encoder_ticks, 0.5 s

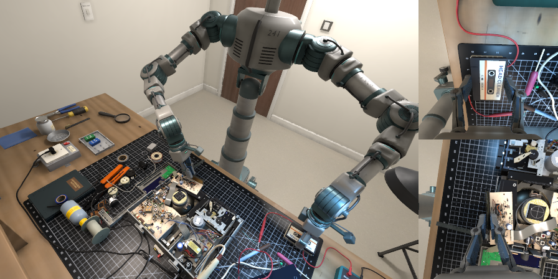R joints 53 27 -76 87 74 -64 -42, 465 -21 62, -4 42 -91, 100 7 0, 8. L joints 68 62 -101 84 79 -60 -71, 444 445 31, -2 4 -100, 99 -13 -2, 63. Torso joints 476. Base. Camera 915 268 710, -68 -34 -65, -52 85 10
2646,2358,1185,3036,2884,1314,1574,8,2818,2755,893,3005,2950,1370,1243,63,476,0,0,2048

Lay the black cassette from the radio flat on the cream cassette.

2646,2358,1185,3036,2884,1314,1575,5,2811,2757,892,3011,2942,1381,1251,55,476,0,0,2048
